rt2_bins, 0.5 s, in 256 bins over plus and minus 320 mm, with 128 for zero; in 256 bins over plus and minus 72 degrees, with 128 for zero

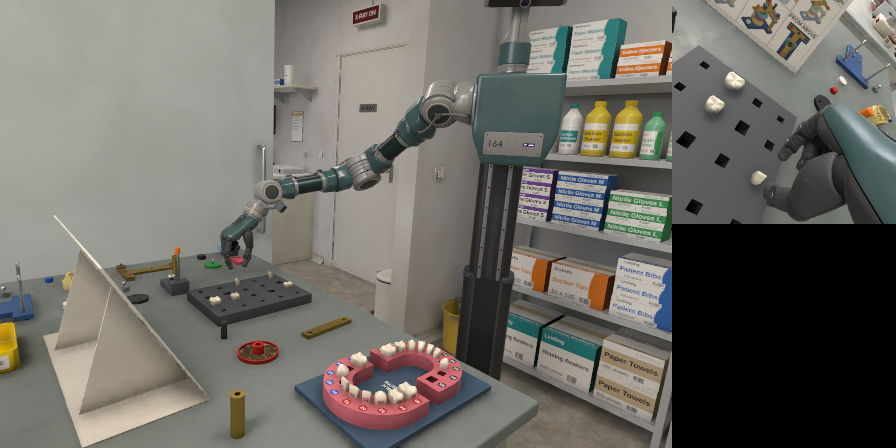R 277 -666 88, 1 1 -100, 87 -49 1, 14, tips 16 26 125, 15 68 126, 6 43 74, -10 40 66, -22 39 60. Base. Camera 1257 -6 459, -92 -34 -21, -36 93 4

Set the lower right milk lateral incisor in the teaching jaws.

0 128 128 125 128 128 127 217 128 128 128 128 128 128 128 128 128 128 128 128 128 128 128 128 128 128
